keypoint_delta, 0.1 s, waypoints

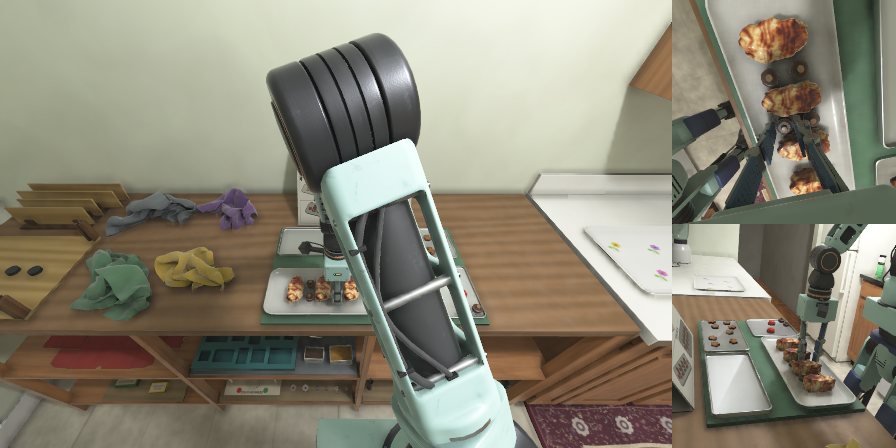R 4 643 406, 0 100 0, 0 0 100, 31. Base. Camera 1569, 0 68 73, 100 0 0

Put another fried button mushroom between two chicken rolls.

R510460499500500497500500507 B500500500
